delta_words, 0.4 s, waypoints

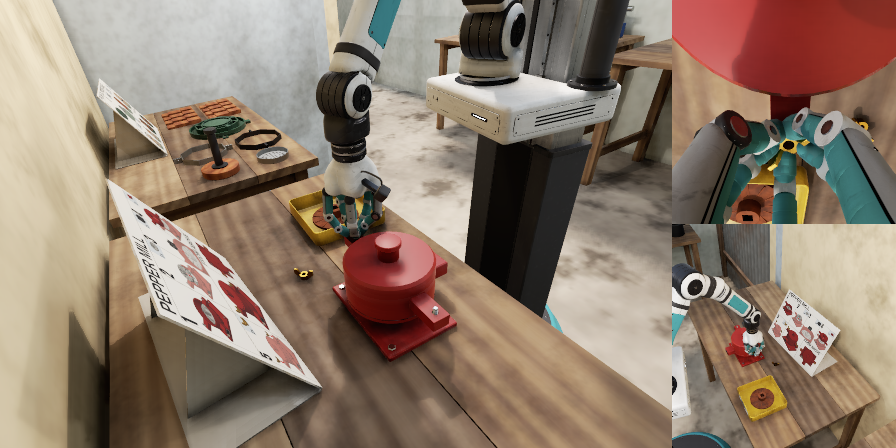R -2 405 607, 0 100 0, -90 0 43, 14, tips 0 -10 145, 11 -5 147, 10 15 146, -9 14 146, -11 -4 147. Camera 517, -5 54 84, 99 10 0

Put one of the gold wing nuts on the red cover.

R right 1 up 3 near 1 tipaway 0 close 14t500510494i484509489m487485489r510484489l518503489
